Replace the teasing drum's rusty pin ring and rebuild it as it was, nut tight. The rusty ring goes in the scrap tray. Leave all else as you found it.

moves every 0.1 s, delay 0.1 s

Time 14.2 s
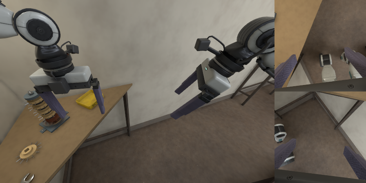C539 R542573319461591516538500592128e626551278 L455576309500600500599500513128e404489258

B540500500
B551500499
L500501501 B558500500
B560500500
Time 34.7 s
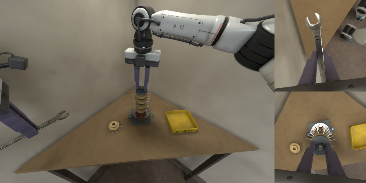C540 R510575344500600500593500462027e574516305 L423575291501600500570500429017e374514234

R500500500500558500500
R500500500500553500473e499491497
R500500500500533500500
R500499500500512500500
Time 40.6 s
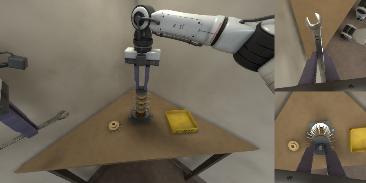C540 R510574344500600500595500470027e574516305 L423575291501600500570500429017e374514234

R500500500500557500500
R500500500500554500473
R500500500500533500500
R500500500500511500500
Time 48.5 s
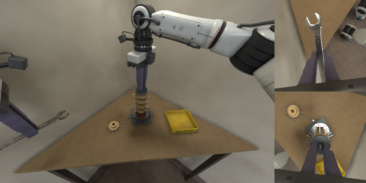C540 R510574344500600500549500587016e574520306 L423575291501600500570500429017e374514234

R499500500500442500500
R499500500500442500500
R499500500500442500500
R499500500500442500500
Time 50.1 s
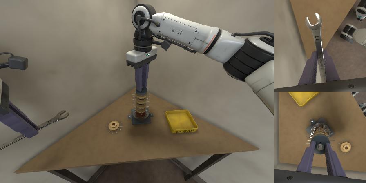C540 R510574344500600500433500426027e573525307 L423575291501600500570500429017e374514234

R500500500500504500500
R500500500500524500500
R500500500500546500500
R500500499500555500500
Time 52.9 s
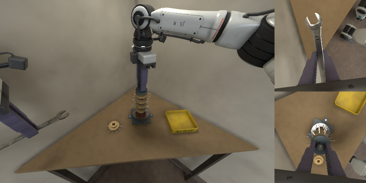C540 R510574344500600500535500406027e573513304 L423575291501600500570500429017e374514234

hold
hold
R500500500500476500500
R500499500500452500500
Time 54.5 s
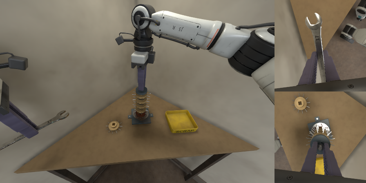C540 R511574344500600500521500598016e573520306 L423575291501600500570500429017e374514234

R499499500500443500500
R499499500500443500500
R499499500500443500500
R499499500500443500500
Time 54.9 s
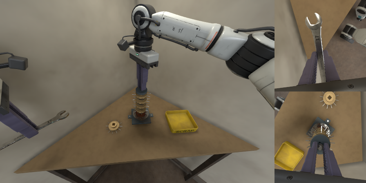C540 R511573344500600500448500585016e573522307 L423575291501600500570500429017e374514234

R499500499500443500500
R499501499500447500500
R499499499500467500500
R500497499
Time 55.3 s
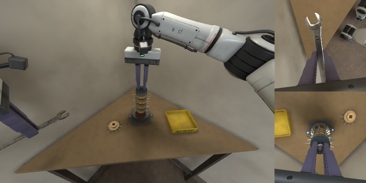C540 R510573344500600501401500512016e573524307 L423575291501600500570500429017e374514234

R500496499
R500496500
hold
hold
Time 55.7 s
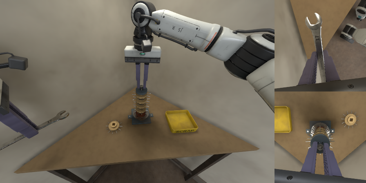C540 R510572344500600500400500508016e573523307 L423575291501600500570500429017e374514234

hold
R499490499e500491497
R496481495e497481495
R483482481500502500500e491480495
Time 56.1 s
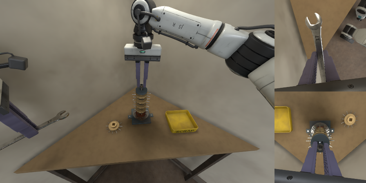C540 R510569344500600500400500509016e573522307 L423575291501600500570500429017e374514234

R470491467500504500500e486487497
R463508460500505500500e484497500
R463525460499506500500
R469541465499507501500
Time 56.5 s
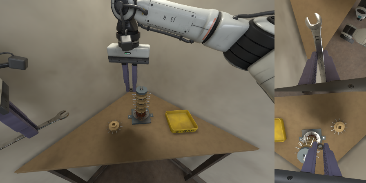C540 R497569330501600501401500515016e567516306 L423575291501600500570500429017e374514234

R474551471499506501500
R476555474499506501500
R476555475500506500500
R477554475500506500500
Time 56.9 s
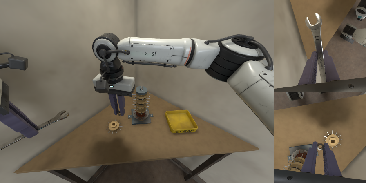C540 R485591317500600500403500525016e560525308 L423575291501600500570500429017e374514234

R477554475500506501500
R480553478500505501500
R483550483500504501500
R490542490
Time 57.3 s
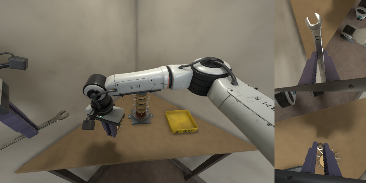C540 R476615307501600500405501532016e551536308 L423575291501600500570500429017e374514234

R496532496
R500519499
R500509500500500500514
R500503500
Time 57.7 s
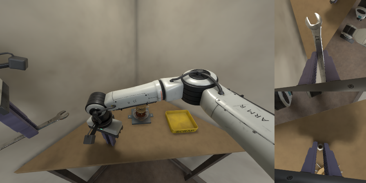C540 R474627305500600500406500534016e547544307 L423575291501600500570500429017e374514234

hold
R500500500
hold
hold
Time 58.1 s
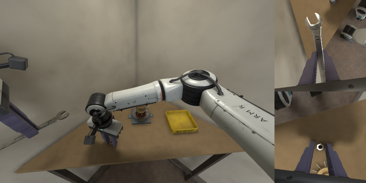C540 R474628305500600500406500534030e547545307 L423575291501600500570500429017e374514234

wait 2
R500489500
R501477501501501500540
R505463506501503500540
R510452512500506500540
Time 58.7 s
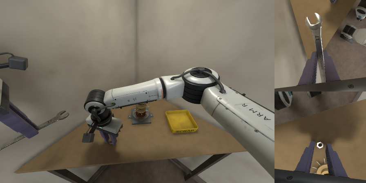C540 R474623305500600500406500534030e548542307 L423575291501600500570500429017e374514234

R518448522499511500540e520471502
R524449528499515500521e524471501
R526449531500516499500
R526449531500516499500
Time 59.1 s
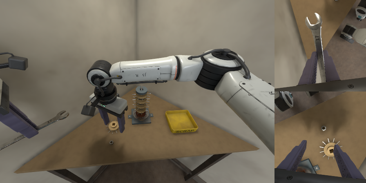C540 R481601314499600500412499548072e556530308 L423575291501600500570500429017e374514234

R526449531500516500500
R527450531500516500500
R529457532500514500500
R531468533500512499500
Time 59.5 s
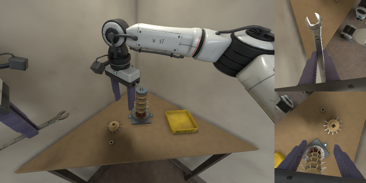C540 R493578328499600500427499568072e565520307 L423576291501600500570500429017e374514234

R533486532500507499500
R531503529
R523516521
R513521511
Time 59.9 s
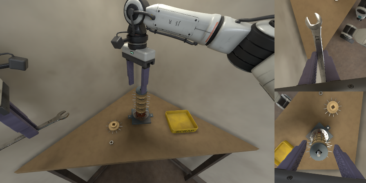C540 R507571341500600500435500576072e571518306 L423576291501600500570500429017e374514234

R505517505
R502509501500501500460
R500504500500501500460
R500501500500500500460
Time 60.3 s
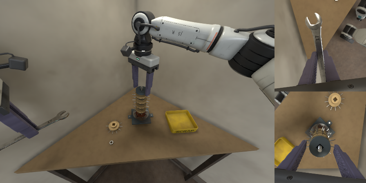C540 R510578344500600500435500576072e574521306 L423576291501600500570500429017e374514234

R499500500500500500460
R500500500500500500490
R500500499501500500490
R500500499501500500490
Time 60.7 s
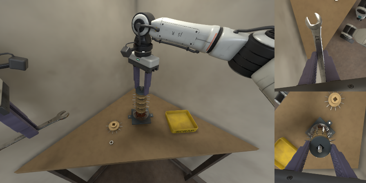C540 R510578344500600500436500577054e574521306 L423576291501600500570500429017e374514234

hold
hold
hold
hold
R500490500
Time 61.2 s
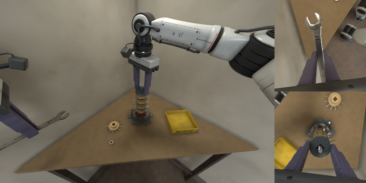C540 R510578344500600501436500577054e575521306 L423576291501600500570500429017e374514234

R501479499
R505469495
R513467487500501500500
R527481473499503500500
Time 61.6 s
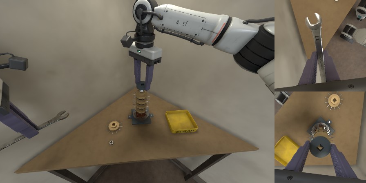C540 R512568343500600501436499577054e575518305 L423576291501600500570500429017e374514234

R540501463499505500500e551500487
R542521462499506500500e554508485 L500499500500500501500
R538536465499506500500e548516485 L500499500
R533546469499506499500e542520485
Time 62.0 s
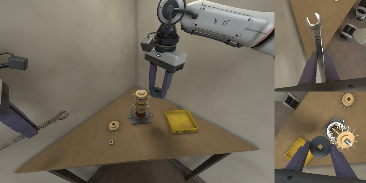C540 R527571328499600501442499581054e593517300 L423575291500600500570500429017e374514234

R530550471499506499500
R529551472499506500500
R529551473499506500500
R528551474499506500500
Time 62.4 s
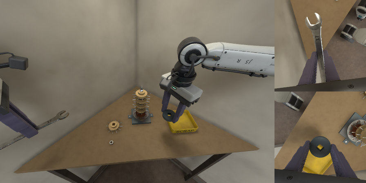C540 R541593315500600501449499586054e611527293 L423575291500600500570500429017e374514234

R527551474499505500500
R524549477500504500500
R520546481500504500500
R512539489e508512491
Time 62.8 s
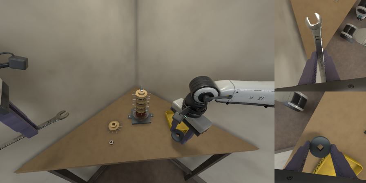C540 R552615304500600500456500590054e623537283 L423575291500600500570500429017e374514234

R505531496
R501519500
R500509500500500500518
hold
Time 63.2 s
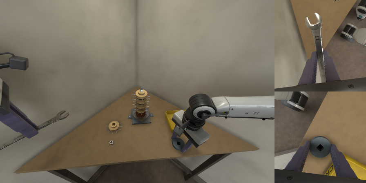C540 R554627302500600500457500590054e624542281 L423575291500600500570500429017e374514234

R500500500
hold
hold
hold
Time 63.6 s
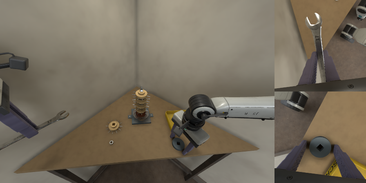C540 R554627303500600500457500590072e624542281 L423575291500600500570500429017e374514234

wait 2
R500491500
R499480501500501500478
R496467506
R491457514500502500500
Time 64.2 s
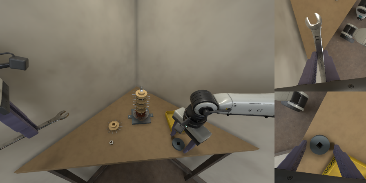C540 R554621303500600500458500591072e625541281 L423575291500600500570500429017e374514234

R484456526500504500500
R477459536500506500500e475481524
R474460540500507500500e469479526
R474460540500507500500e467480524
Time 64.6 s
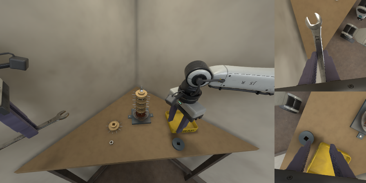C540 R546602316500600500464500593050e618534287 L423575291500600500570500429017e374514234

R475460540500507500500e465481522
R475461540500507500500
R475461540501507500500
R474462539501506500500
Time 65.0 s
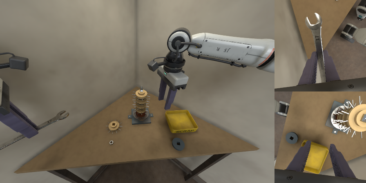C540 R535585333500600499475501597050e603525298 L423575291500600500570500429017e374514234

R468469532501505500500
R463479523501505500500
R460493510
R462506499
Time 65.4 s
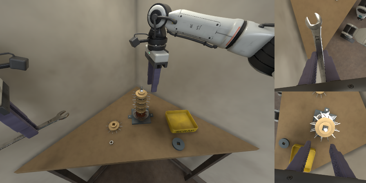C540 R520573345500600499482501598050e584519304 L423575291500600500570500429017e375514234

R474517496
R487521498
R496516500
R499509500500500500460
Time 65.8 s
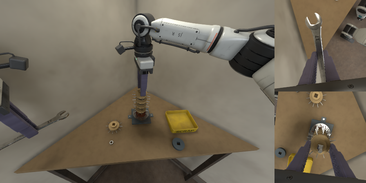C540 R510579344500600500482500598050e574521306 L423575291500600500570500429017e374514234

R500503500500500500460
R500501500500500500460
R500500500500500500462
hold
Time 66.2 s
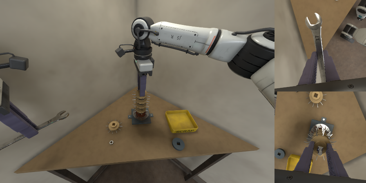C540 R510581344500600500482500598032e574522307 L423575291500600500570500429017e374514234

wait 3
R500491500
R500480500
R500468500
R501463502
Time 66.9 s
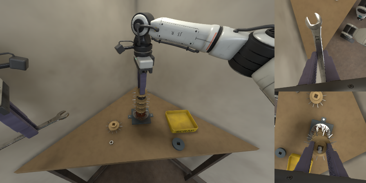C540 R510577344500600500482500598032e574520306 L423575291500600500570500429017e374514234

R505466514
R510476529
R514495543
R515515548501500500500
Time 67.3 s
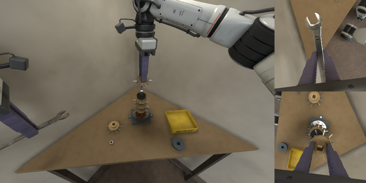C539 R512563351500600499482501598032e568515305 L423575291500600500570500429017e374514234

R512537538
R508553525
R505560517
R505562513
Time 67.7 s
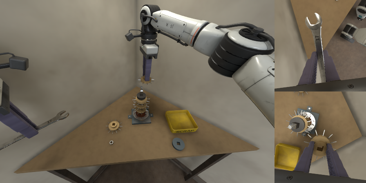C540 R517576367500600499482500598032e561522307 L423575291500600500570500429017e374514234

R503562511
R503560510
R502556509
R502551507
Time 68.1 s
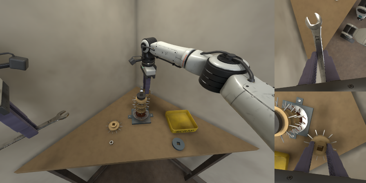C540 R519604372500600500482500598032e560536309 L423575291500600500570500429017e374514234

R501540503
R501529502
R500517501
R499509500500500500518
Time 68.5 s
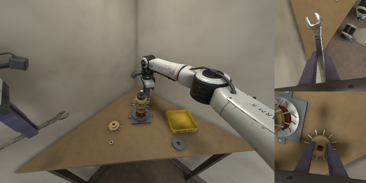C540 R520622374500600500482500598032e557546309 L423575291500600500570500429017e374514234

hold
hold
hold
hold
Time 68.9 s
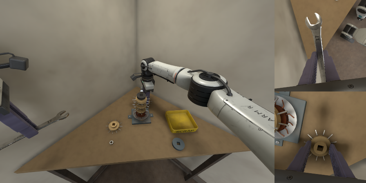C540 R520624374500600500482500598050e556547308 L423575291500600500570500429017e374514234

hold
R501490500
R501479498500500500512
R502465491
R504455482
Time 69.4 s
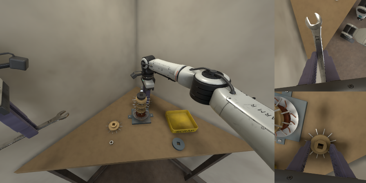C540 R520621374500600500482500598050e558545309 L423575291500600500570500429017e374514234

R507450473e542468498
R509449466e542467494
R510448464e537469491
R507449464
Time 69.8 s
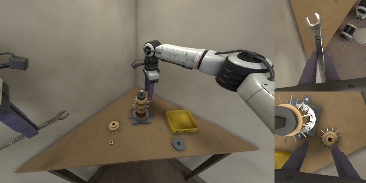C540 R522602365500600501482499598062e575532308 L423575291500600500570500429017e374514234

R498456466
R487466469
R474484478
R466502487
